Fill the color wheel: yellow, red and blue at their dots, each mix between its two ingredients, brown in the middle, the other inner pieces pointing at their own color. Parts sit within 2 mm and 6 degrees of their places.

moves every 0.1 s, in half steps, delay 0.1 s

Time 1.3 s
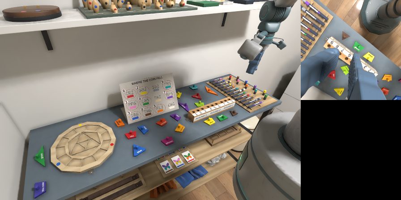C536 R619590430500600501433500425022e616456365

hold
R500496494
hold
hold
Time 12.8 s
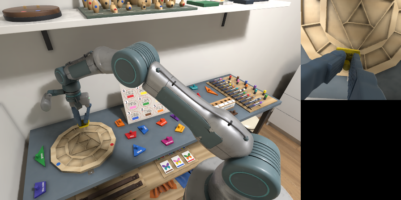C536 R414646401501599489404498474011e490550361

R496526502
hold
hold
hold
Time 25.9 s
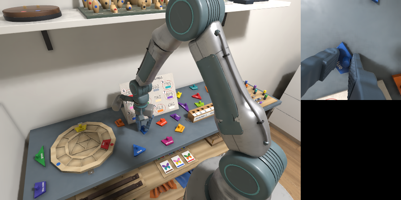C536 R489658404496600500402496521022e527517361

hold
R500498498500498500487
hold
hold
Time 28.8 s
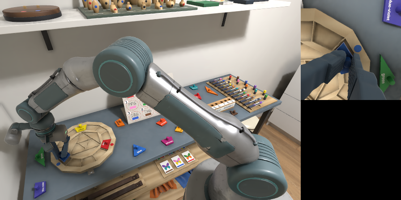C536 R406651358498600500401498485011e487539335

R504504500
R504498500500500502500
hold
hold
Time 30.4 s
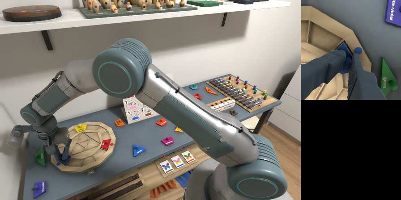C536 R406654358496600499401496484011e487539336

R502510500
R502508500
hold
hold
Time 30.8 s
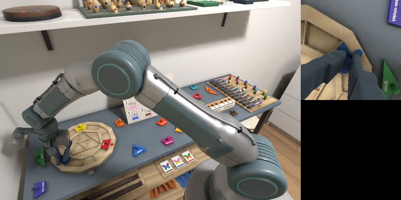C536 R406656357495600499402495483011e486540336

R502502500500500500511
hold
hold
hold
hold
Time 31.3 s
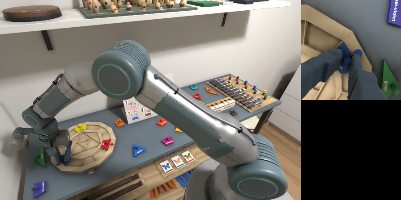C536 R406656357495600499402495483022e486540336

hold
R504488500
R502464500
R511446513500506500500
R534444536502516500500
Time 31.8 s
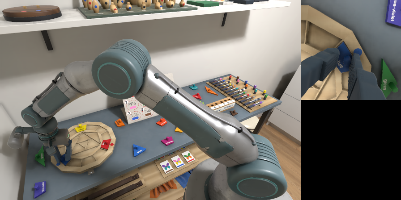C536 R406654357495600499402495483022e487539336

R557458563504528500500
R576476584504538500500
R585490596504546498500
R589494601506552498500
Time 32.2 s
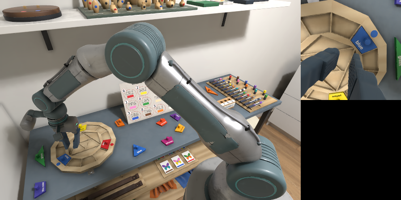C536 R416645369495600502400495502022e495531340

R591496599506556496500
R591496597506556496500
R591498599506554496500
R589498599506554496500
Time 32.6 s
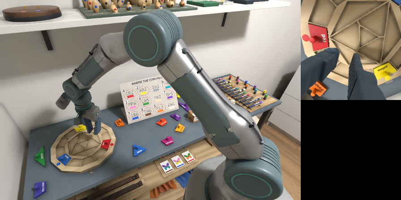C536 R435645390498600506409496540022e504526348

R587500594504550494500
R582502588504542494500
R568506573504532496500
R551510553502522496500
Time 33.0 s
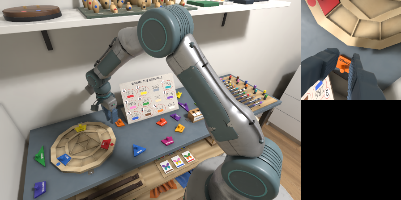C536 R452645411503600508429497570022e511525357

R532512532502514496500
R515514517502508498500
R506510506
hold
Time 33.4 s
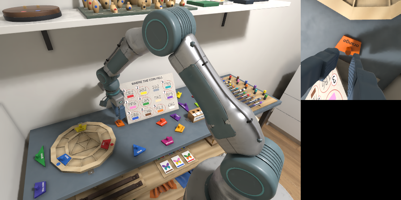C536 R460649419506599509438497578022e512527363

R502498498
hold
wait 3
R500498496
hold
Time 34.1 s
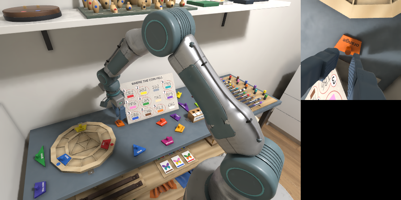C536 R460649419506599509438497578022e512527362

R500498498
hold
hold
R502518500
R502536502
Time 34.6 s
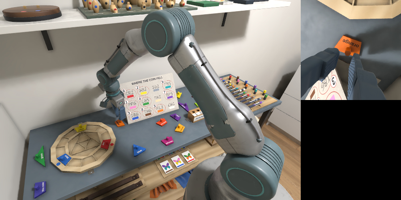C536 R460650419506599509438497578022e512528363

R502542502
R500532500
R502518498
hold
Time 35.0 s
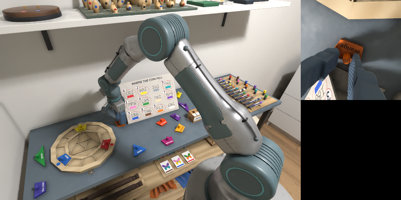C536 R460658419506599509438497578022e509532365

hold
R500498498500500500487
hold
hold
hold
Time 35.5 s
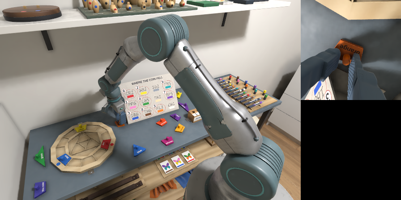C536 R460658419506599509438497578011e509532365

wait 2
R502494498
R502484498
R502470500
R500460500
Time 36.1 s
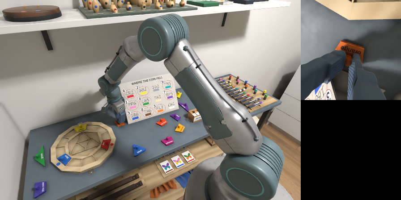C536 R460657419506599509438497578011e510531365

R494456496500494500500
R487456489500488500500
R477462483500484500500
R469472476500482500500
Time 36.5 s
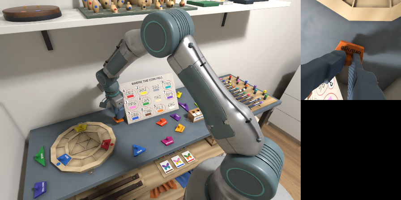C536 R458647418505599509434497575011e512527361

R461484474500480500500
R455490470500478500500
R452496468500474500500
R446500463500472500500
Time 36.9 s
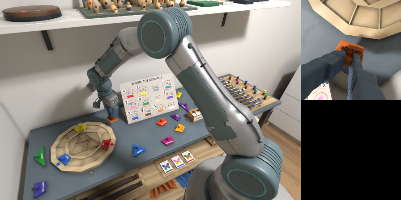C536 R449644412504599510423497563011e508527357

R446510463500474500500
R456522468500478502500
R471530481500484502500
R488530491
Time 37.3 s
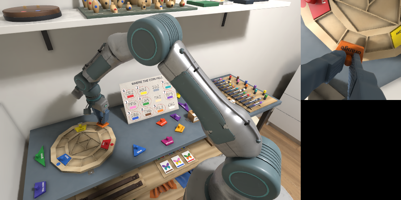C536 R439647406503599511413497550011e504530355

R498520498
R502508498
hold
hold
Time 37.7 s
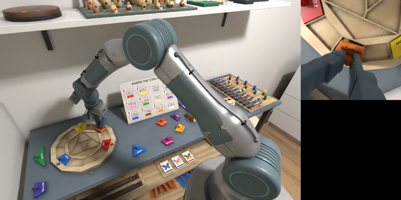C536 R437652405502599511412497547011e501533356

hold
hold
R504498500
R504498502
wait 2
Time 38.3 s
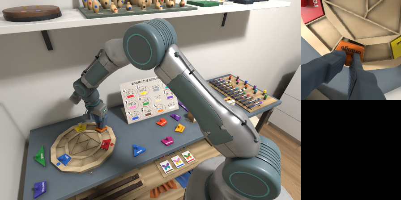C536 R437652405502599511412497547011e501533356

hold
R502498498500506500500
R500500498500512500500
R500504498500510500500
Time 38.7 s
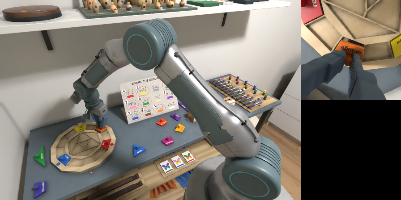C536 R437652405502599511413497550011e501533356

R502506498
R502508500
R502510500
R502512500
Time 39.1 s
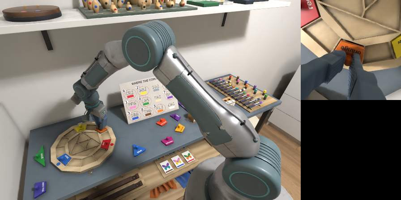C536 R437655405503599511415497552011e500534356

R502510498
hold
hold
hold
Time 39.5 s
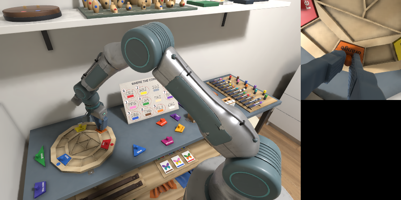C536 R437656405503599511415497552011e500535357

R502502500500500500511
hold
hold
hold
hold
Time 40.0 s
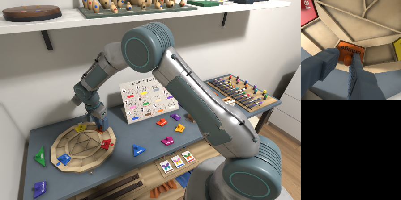C536 R437656405503599510415497552022e500535357

hold
R502488500
R502466500
R518446501502508502500
R546440502500522502500
R576438506500536502500
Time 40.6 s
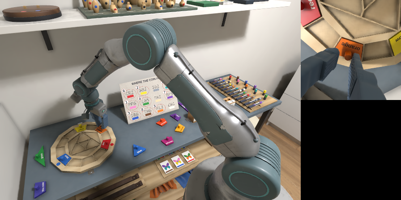C536 R438650405503599511416496554022e502531355

R596436507500544502500
R608438507500550502500
R612444510500552502500
R615460514498554502500
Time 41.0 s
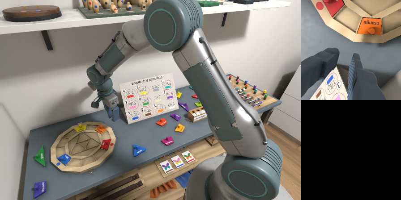C536 R457638407503599510436495577022e516519353

R621480516498558502500
R623498520498560502500
R623506522498558502500
R623514526500558502500
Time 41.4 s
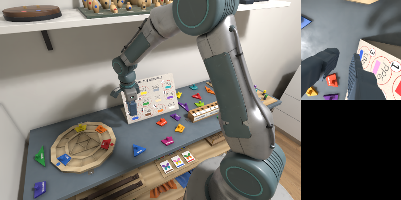C536 R485633411504600506478495597022e534509352

R621518528500558502500
R617524532500558502500
R614528538500558502500
R610532540500556500500
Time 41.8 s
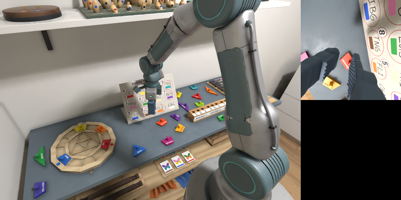C536 R507637417503600504516495599022e542508355

R604532539500552500500
R591532533500546502500
R575532526500540500500
R557528521502532500500
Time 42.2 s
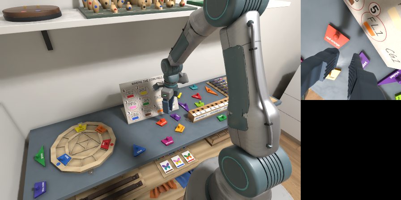C536 R528644425502600502552497586022e549510362

R537520516502522500500
R522512507502512498500
hold
hold
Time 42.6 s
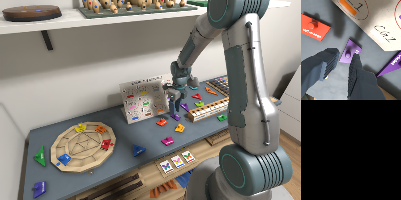C536 R537649429502600502566497575022e552513367

R500498498500500500500
hold
hold
R502518498
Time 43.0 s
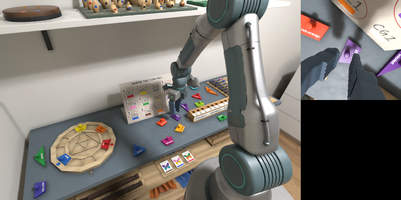C536 R537649429502600502566497575022e552513368

R504538500
R504544500
R500534498
R500518496
